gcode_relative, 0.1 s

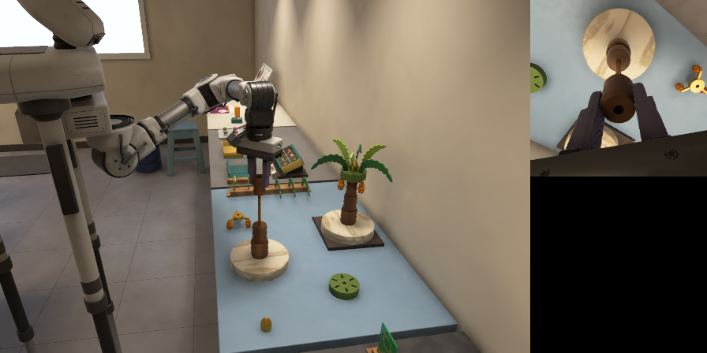R 566 -292 264, 0 -1 -100, -54 84 0, 29. Base. Camera 204 -1087 674, 39 82 -41, 90 -43 0

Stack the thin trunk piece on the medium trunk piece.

G91 G1 X-0.1 Y-0.3 Z-2.5 A0.0 B0.0 C0.0 S0.1
